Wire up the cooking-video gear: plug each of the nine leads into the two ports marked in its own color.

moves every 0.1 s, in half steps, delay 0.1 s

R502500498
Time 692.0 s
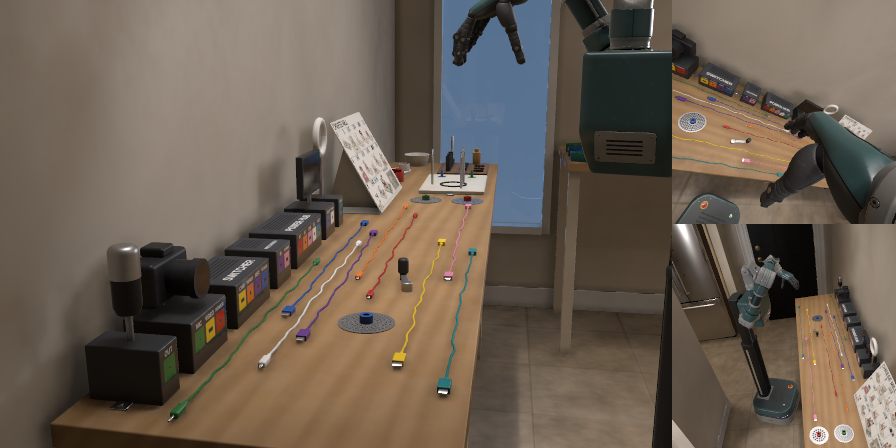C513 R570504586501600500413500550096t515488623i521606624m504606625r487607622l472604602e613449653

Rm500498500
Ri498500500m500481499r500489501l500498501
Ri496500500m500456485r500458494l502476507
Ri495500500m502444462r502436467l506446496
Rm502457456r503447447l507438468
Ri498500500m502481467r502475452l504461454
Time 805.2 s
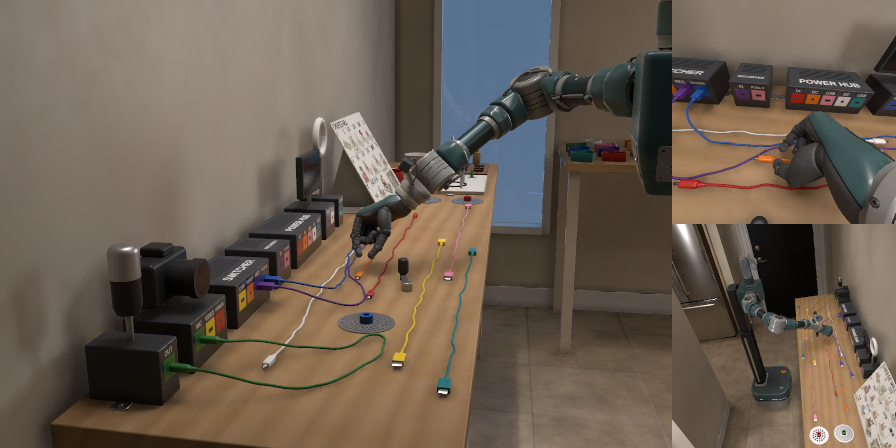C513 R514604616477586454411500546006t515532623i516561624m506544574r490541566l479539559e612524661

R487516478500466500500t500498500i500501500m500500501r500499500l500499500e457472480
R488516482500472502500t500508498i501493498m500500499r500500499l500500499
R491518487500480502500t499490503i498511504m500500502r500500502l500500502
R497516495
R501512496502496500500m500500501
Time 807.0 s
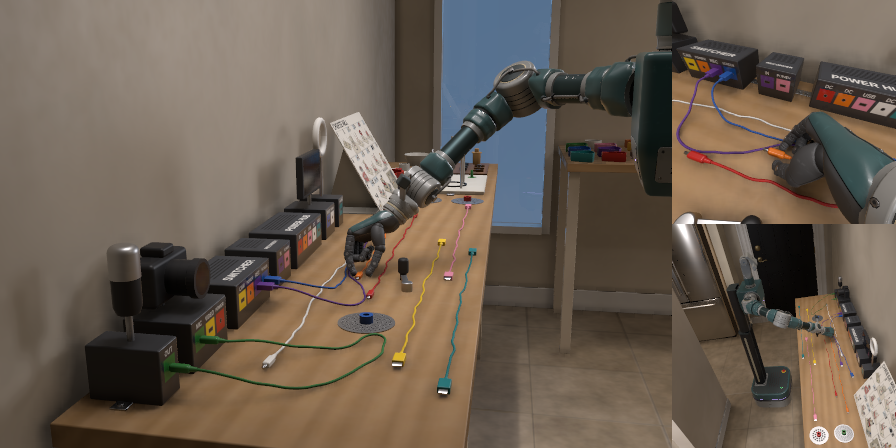C513 R512612612488586450403500523008t515531624i515563625m506544575r490540566l478539560e602521656

R504506497
R501506496
hold
Rt498498500
hold
Rt499505500i501495500
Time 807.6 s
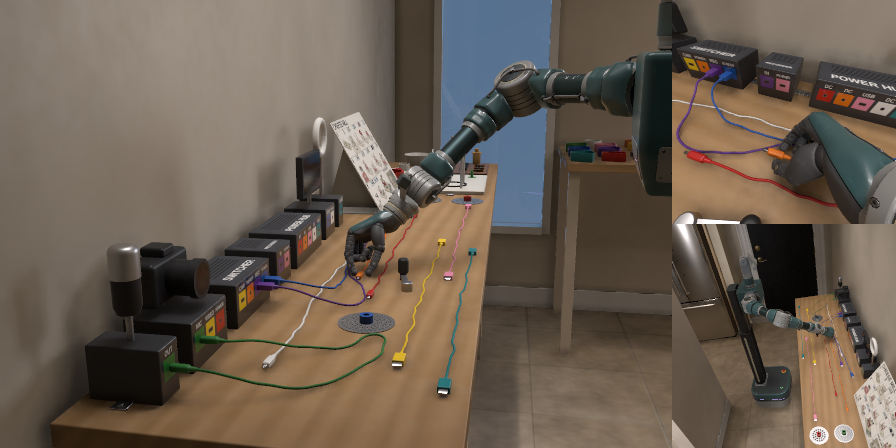C513 R512612613488586450403500524007t516531624i515563625m506544575r490540566l478539560e602521656

R501502496t499504500
Rt499505500i500495500
Rt499506500i500495500
Rt499501500i500497500
Rt499507498i501494498m500500499r500500499l501500499
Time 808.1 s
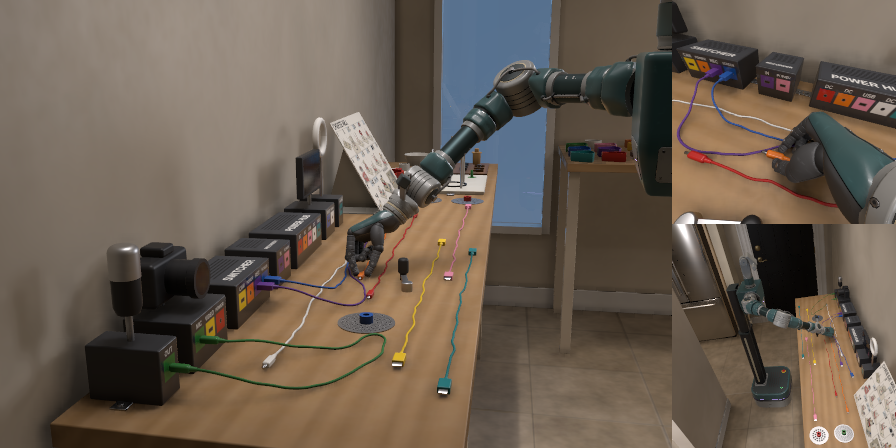C513 R512612613488586450403500523002t516534625i516558626m506544575r490540566l478539560e602521656

Rt500512495i502489495m500500497r500500497l501500497
Rt500518493i503484493
R502494498t501525490i504478490m500500497r500500497
R502484498t501525490i504478490m500500497r500500497l501500497
R502472498t501522491i503480491m500500497
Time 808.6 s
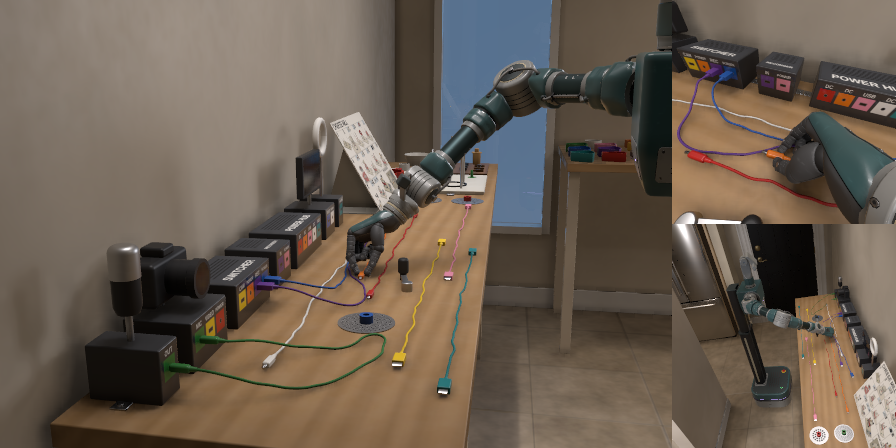C513 R512611613488586450403500523000t516535624i517556625m506544571r490540563l479539557e602521656

R501468496t501514495i501487495m500500497r500500497
R501476496t502510497i499489496m500500497r500500497l500500498
Rt505509498m500500497l500500498
Rt507510497m500500497r500501497l500501498
Ri501489496m500500497l500501498
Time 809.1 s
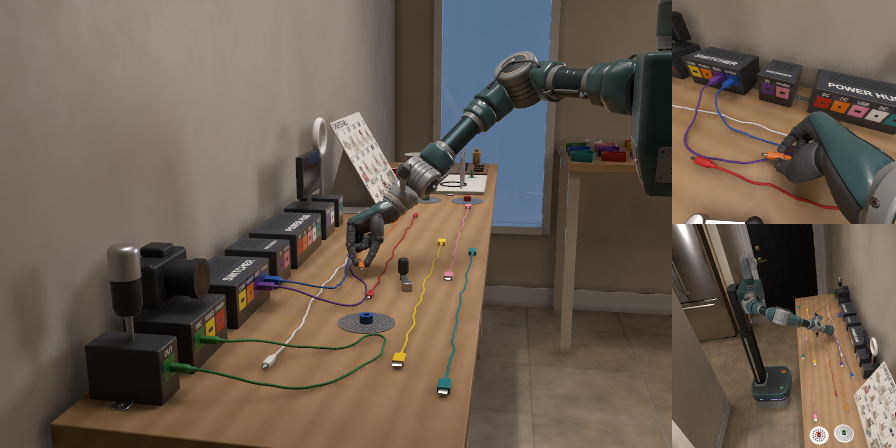C513 R512607612488586450403500523000t515535624i517557625m506544567r490540559l479539553e603516656

hold
Rt500512496m500501498r499501499l500501499
hold
R503498495
Rm500500499r500502499l500501499
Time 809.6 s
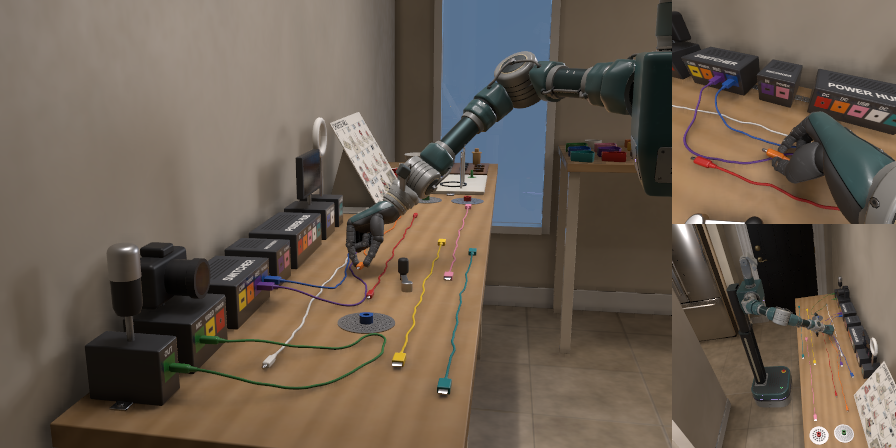C513 R512607612488586450403500523001t517535624i516557625m506545563r490541557l478541551e603516656

hold
hold
R501490496498500500500
R501478494498502500500
R502466489494508501500
R503464485490516502500
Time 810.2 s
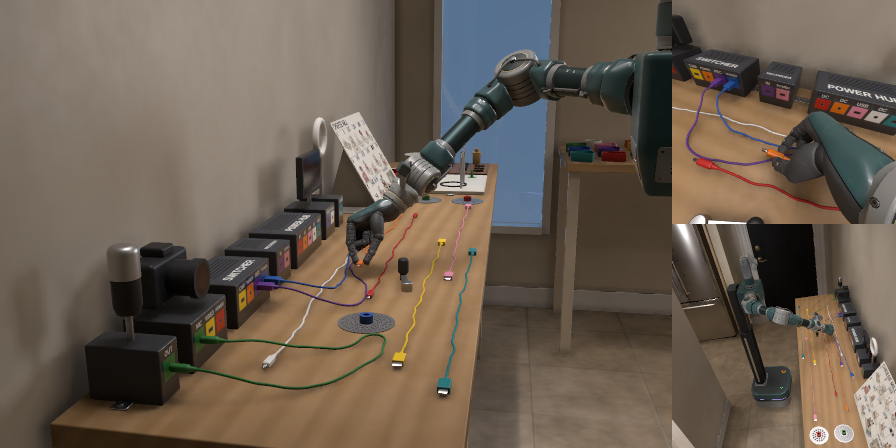C513 R511605612488586450403500524001t517535624i516557625m506545563r490543556l478542551e603515656

R504466479483524505500
R501470475477532509500
R501478475478534511500t500512496i502488495
R500482478480532512500
R500488480485524509500
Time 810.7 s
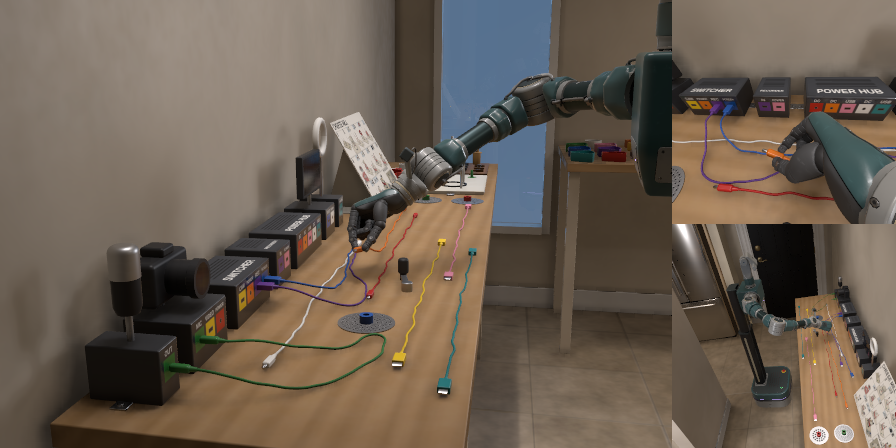C513 R511596607472577442410501544001t517535624i516557625m506545563r490543556l478542551e614530662

R501492485491516506500t500511496i502489496
R500496492495508503500
hold
hold
hold
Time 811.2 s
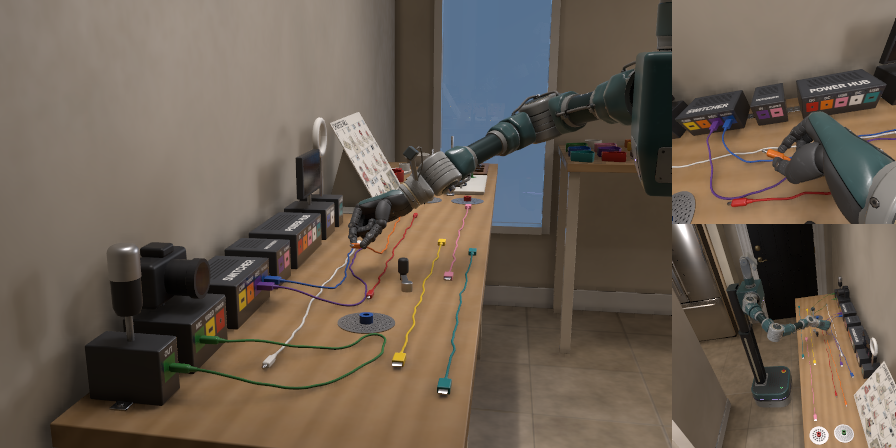C513 R510594605461570441417500555001t516535624i516557625m506545563r490543556l478542551e618538661

B501501500
B504508505
B509520513
B516535523
B522547530
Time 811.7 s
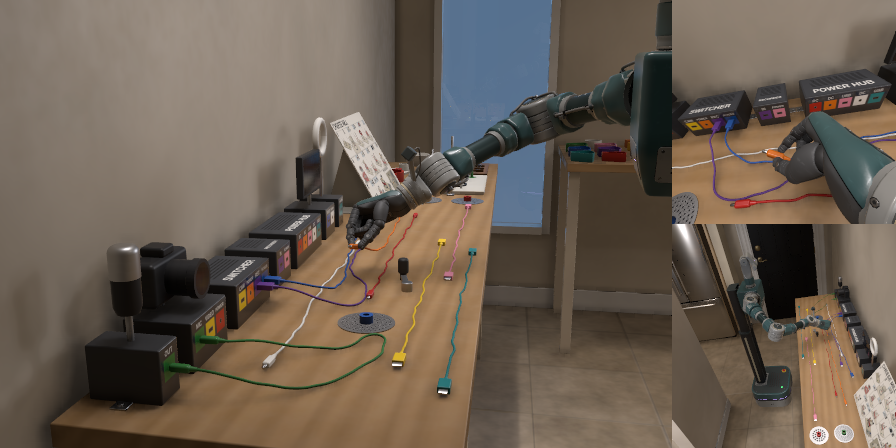C513 R508594602462570440416500554001t516535624i516557625m506545563r490543556l478542551e614538659

B525555535
B526558536
B524555534
B521547529
B516535523
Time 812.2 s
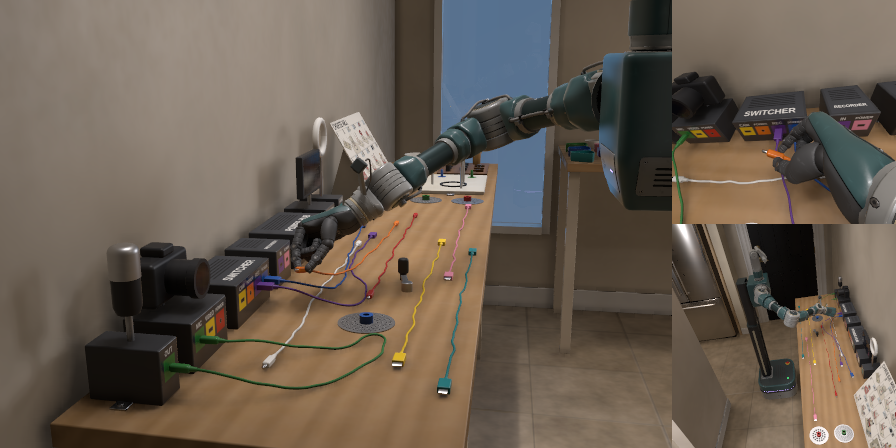C513 R482595562469571436410500544001t516535624i516557625m506545563r490543556l478542551e581538632

B510521514
hold
hold
hold
hold
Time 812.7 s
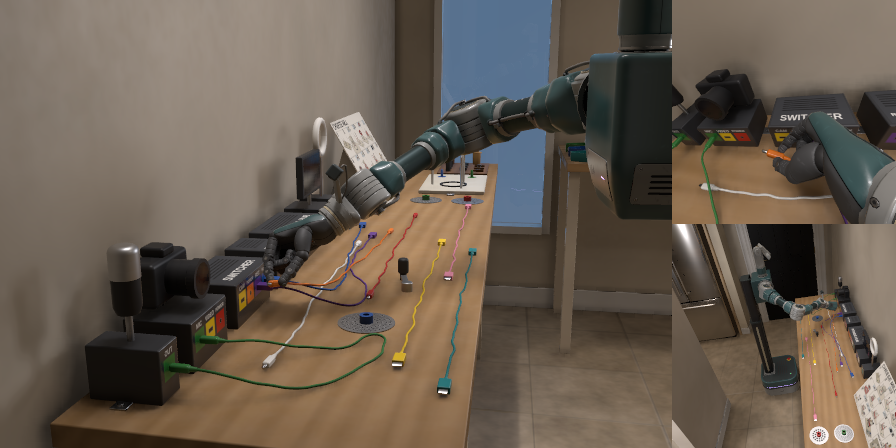C513 R474594546472570435408500540001t516535624i516557625m506545563r490543556l478542551e570538621

hold
hold
hold
hold
hold
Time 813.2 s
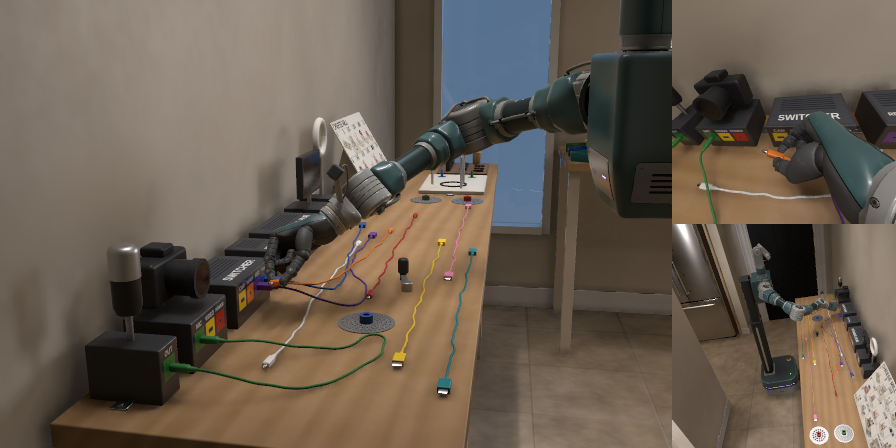C513 R474595547472570435408500540001t516535624i516557625m506545563r490543556l478542551e570538621

hold
R502500498502506500500
R502500498502512500500
R504498497504524497500
R504496499505536497500
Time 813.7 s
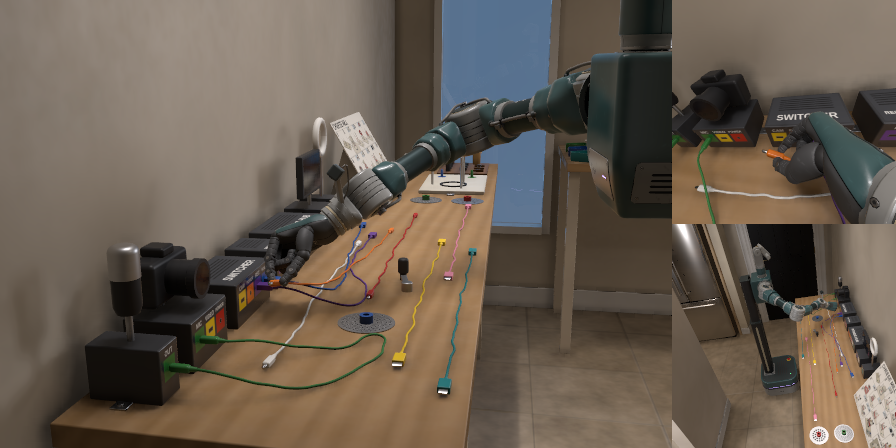C513 R474595547470571436410500543001t516535624i516557625m506545563r490543556l478542551e570539621

R504498499507546496500t501512496i502488496
R502498502507552495500
R503498504507554495500t501515495i502485494e461516467
R503498504507554495500t502517494i503483493
R501498504507556493500t502520493i503480492
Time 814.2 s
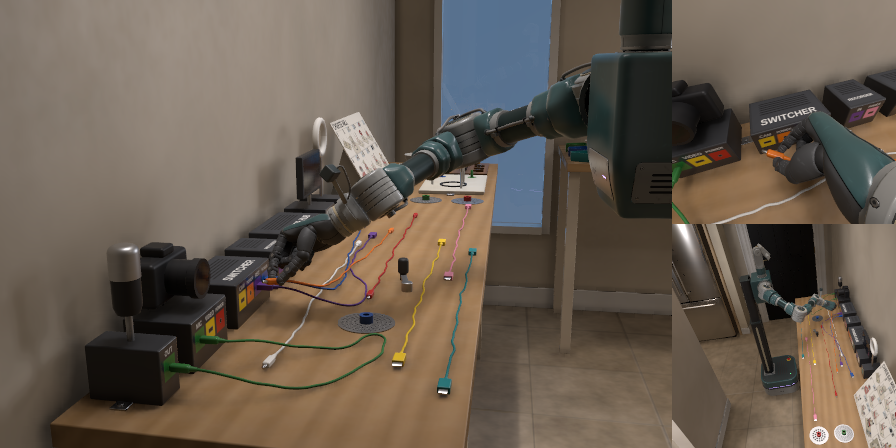C513 R474594549452575455433501574001t516535624i516557625m506545563r490543556l478542551e565545615

R499498504504556491500t502522492i504479491
R499502506504556489500t503524490i505476489e446508443
R499506504504554489500e441490440
R496512503504554489500e438478437
R496520503504554489500e442476436
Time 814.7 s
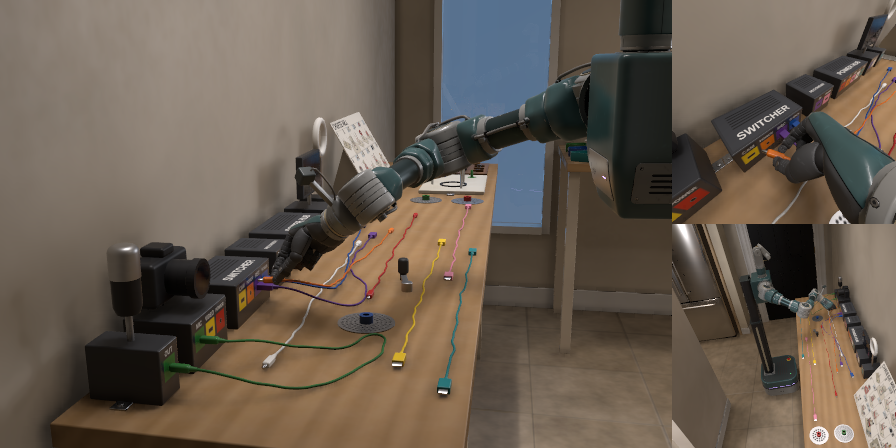C513 R473595552443581484474501597000t516536624i516557625m506545563r490543556l478542551e552547603

R498528500502550489500e449478437
R500528500500542490500e458480443
R500520500501530494500t502520492i504479490e471486457
R502514500501520496500t501513496i503486495e482492471
R502506500500510498500t501510497i502489496
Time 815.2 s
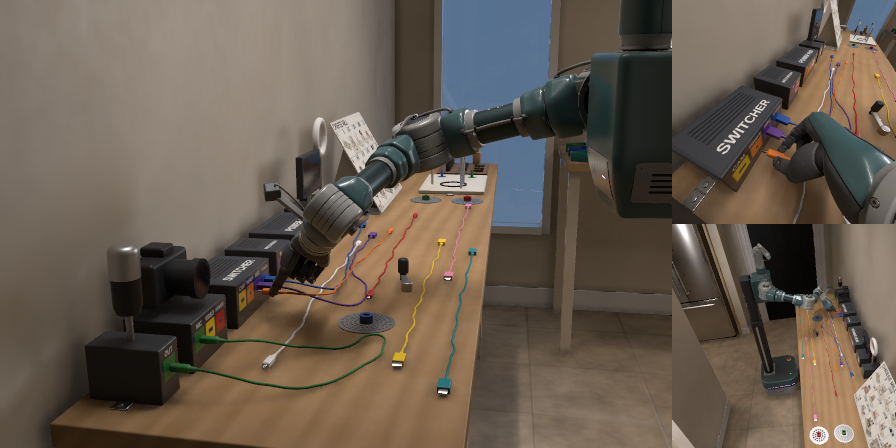C513 R473601553448585507513500599000t516536624i516557625m506545563r490543556l478542551e540542588

hold
R502498498
hold
hold
R495498497499508494500e489488484
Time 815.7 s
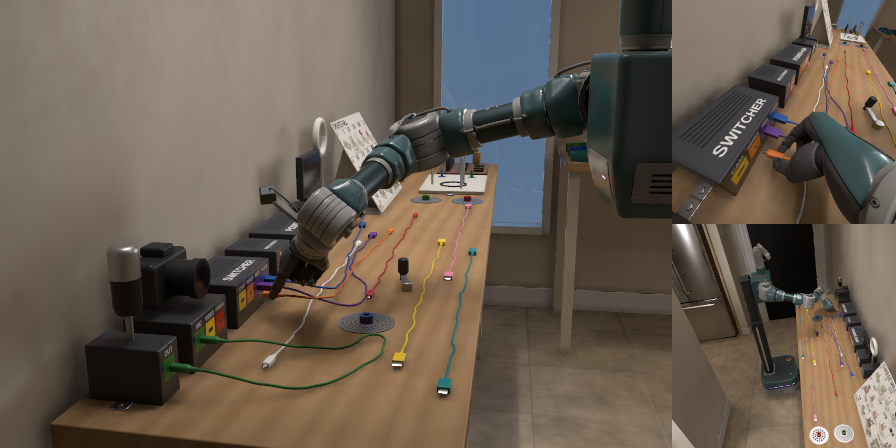C513 R473602553449586509517500598001t516535624i516557625m506545563r490543556l478542551e539541587

R491496498498516490500e480476471
R489492496498520488500t501512496i502488495e476472464
R491494496496518489500t501511497i501489496e482476469
R495494497496510493500e488484480
R500496498499504496500
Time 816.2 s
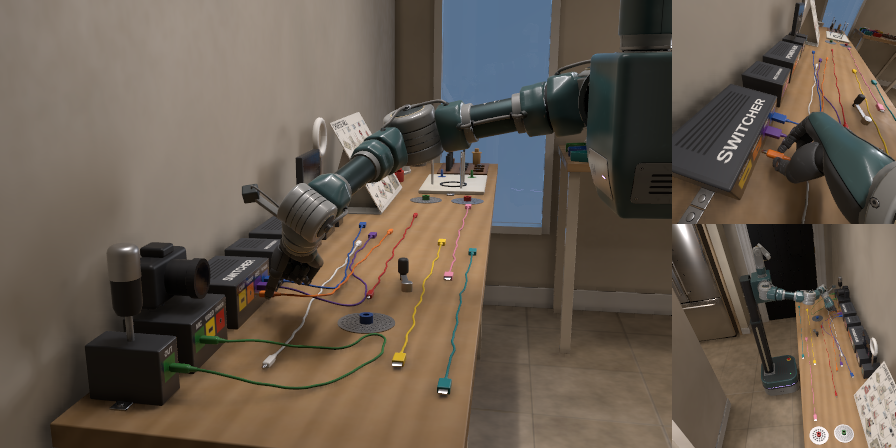C513 R471602553457589513528500596001t516535624i516557625m506545563r490543556l478542551e536537581

Ri502489496
hold
hold
hold
R502500500
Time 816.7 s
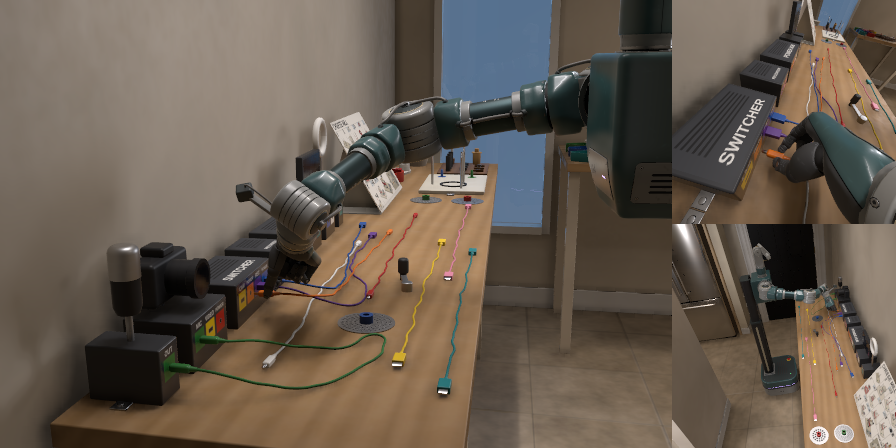C513 R471602553459590513530500595001t516535624i516557625m506545563r490543556l478542551e535536580

R500500500
hold
R502498500
hold
hold
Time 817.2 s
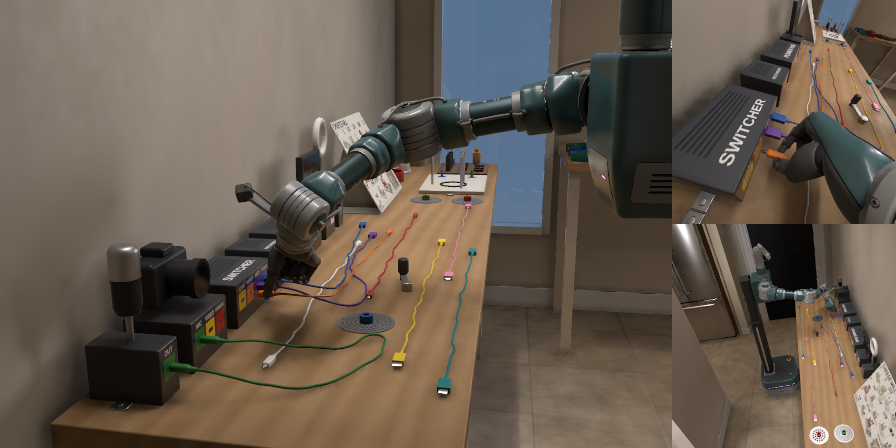C513 R470602553459590513530500595001t516535624i516557625m506545563r490543556l478542551e535536580

hold
R497498496
R495496497
R491496498
R492496500
R492498502
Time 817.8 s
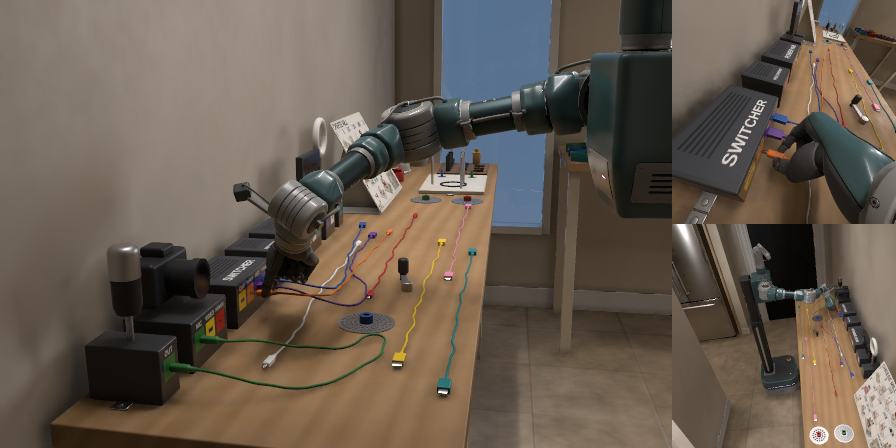C513 R469601553459590513530500595001t516535624i516557625m506545563r490543556l478542551e535535579

R492498502
Rt503512496i502488496
Rt504515495i502485495
Rt505517494i503483493
Rt505519493i504480492
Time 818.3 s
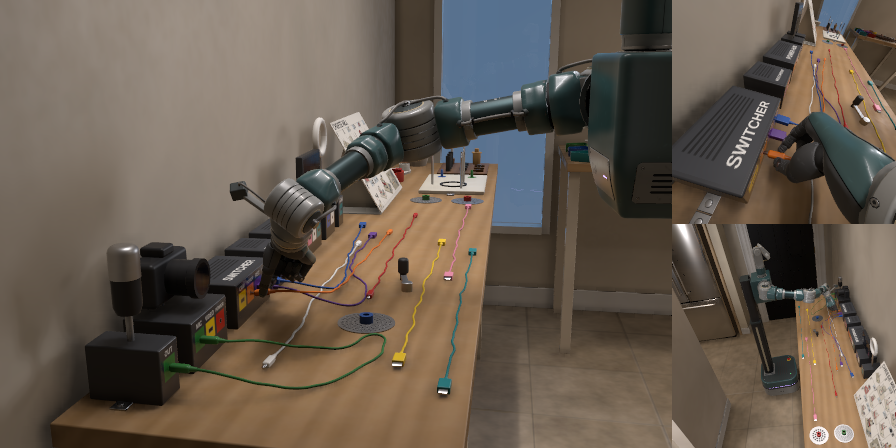C513 R468601554459590513530500595000t515536624i516558625m506545563r490543556l478542551e535535579

Rt505521492i504477490
R495500497500508500500t505524490i503475488
R494502491500520500500t505523490
R496504491501516506500
R499508496505498515500t508523490
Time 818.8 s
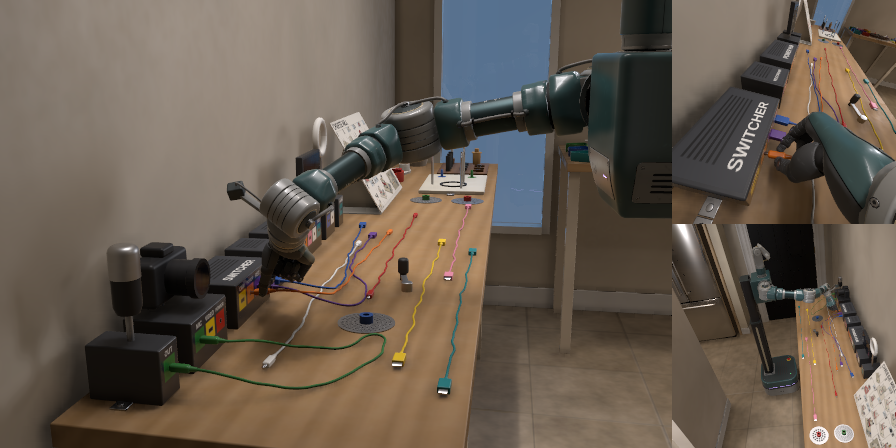C513 R468601554460590515536500593000t514537624i518557626m506545563r490543556l478542551e534536576

R501506506502480512500
R498500509499472496500
R491494508497484484500
R488492500496504480500
R489496494498516488500
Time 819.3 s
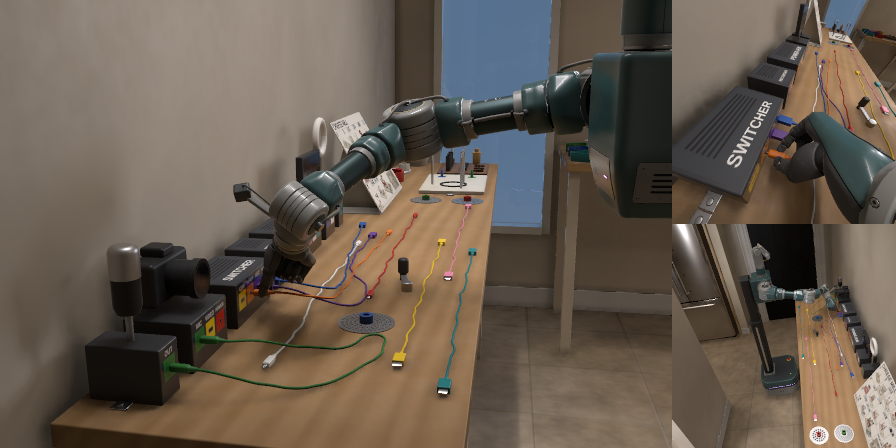C513 R468602554458590511526500597000t515537624i518557625m506545563r490543556l478542551e535535580

R493502495500514502500
R496506499502506512500
Rt508522491
hold
R494502499
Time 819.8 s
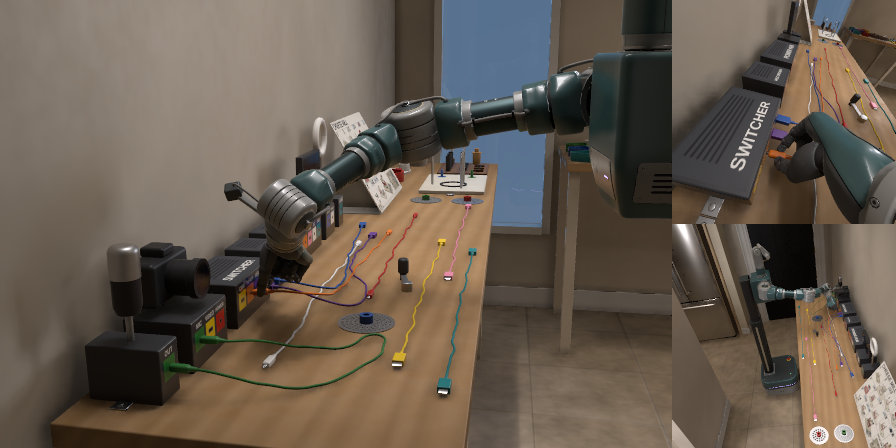C513 R467601554460590515534500594000t514537624i518557625m506545563r490543556l478542551e534536576

Rt509522491
hold
hold
R492502500500504502500t510533483i506466480
R488504500500508502500t511535481i507463478
